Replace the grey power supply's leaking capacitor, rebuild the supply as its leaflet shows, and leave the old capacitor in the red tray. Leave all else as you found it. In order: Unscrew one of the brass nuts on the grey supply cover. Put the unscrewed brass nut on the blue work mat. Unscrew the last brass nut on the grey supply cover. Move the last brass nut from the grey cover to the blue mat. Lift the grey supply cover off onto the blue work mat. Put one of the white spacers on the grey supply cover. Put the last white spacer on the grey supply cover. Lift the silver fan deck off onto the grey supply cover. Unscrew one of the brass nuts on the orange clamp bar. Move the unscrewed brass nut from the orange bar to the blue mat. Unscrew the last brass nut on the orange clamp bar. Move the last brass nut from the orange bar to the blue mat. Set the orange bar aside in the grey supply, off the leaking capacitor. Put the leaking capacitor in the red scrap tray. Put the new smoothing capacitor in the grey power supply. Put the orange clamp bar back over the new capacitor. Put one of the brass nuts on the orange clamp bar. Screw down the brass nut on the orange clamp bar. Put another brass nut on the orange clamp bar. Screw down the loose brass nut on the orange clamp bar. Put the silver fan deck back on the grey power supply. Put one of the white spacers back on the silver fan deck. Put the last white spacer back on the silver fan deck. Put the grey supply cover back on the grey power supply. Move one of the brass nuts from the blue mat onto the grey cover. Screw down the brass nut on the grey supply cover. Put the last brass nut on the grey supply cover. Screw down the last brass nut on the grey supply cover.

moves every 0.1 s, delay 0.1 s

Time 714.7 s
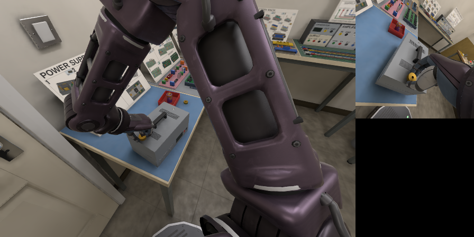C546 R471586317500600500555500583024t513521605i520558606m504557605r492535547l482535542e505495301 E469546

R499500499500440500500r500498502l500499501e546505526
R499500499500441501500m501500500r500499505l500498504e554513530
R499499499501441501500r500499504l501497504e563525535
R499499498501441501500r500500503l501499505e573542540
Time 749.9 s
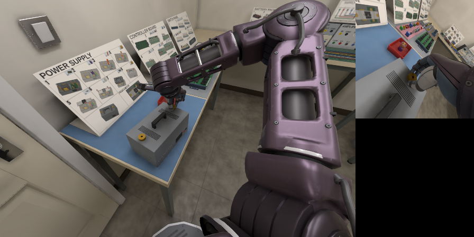C546 R495586354500600500541500591017t511525604i520554605m505555605r491535547l482535543e547514322 E469546

hold
hold
hold
R499499499500498499500t502510497i499496499m500496498r500501500e499497498
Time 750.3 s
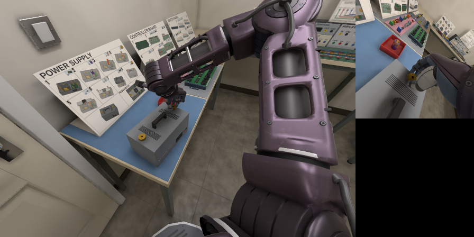C546 R495586354500600501546500589017t512525604i520554605m505554605r491535547l482535543e545513322 E469546

R499499499500493500500t501502500i500499500m500499500r500501500e503495496
R500499499499475500500t500498500i500502500m500502500r500499500
R500499499499455500500t500496500i500504500m500504500r500499500
R499500498500443500500m500503500e562537497
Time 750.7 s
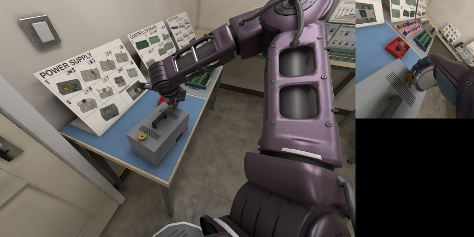C546 R495585354500600499516501599022t512522605i520556605m505556605r491535547l482535543e553513320 E469546

R499500498501442500500i500502500e564555498
R500500499501442500500i500499500r500500502l500499501e556561495
R501499500500442500500i500499500l500500502
R501499500500444501500t501500500r500500504l500499503
